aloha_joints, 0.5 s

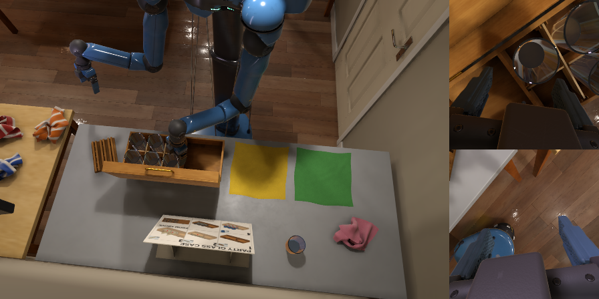R joints 59 6 111 11 -108 -41, 325 -551 1001, 24 -5 -97, -24 -97 0, 93. L joints -30 3 108 -2 -98 7, 445 14 960, 21 -9 -97, -38 -92 0, 86. Torso joints 795. Base. Camera 797 452 2255, -35 -18 -92, -46 89 0
[-0.518, 0.055, 1.883, -0.028, -1.713, 0.118, 0.91, 1.034, 0.111, 1.945, 0.185, -1.879, -0.723, 0.99, 0.795, 0.000, 0.000, 0.000]

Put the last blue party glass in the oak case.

[-0.334, -0.146, 2.144, 0.005, -1.750, -0.042, 1.00, 1.033, 0.111, 1.944, 0.185, -1.878, -0.723, 0.99, 0.795, 0.000, 0.000, -0.001]
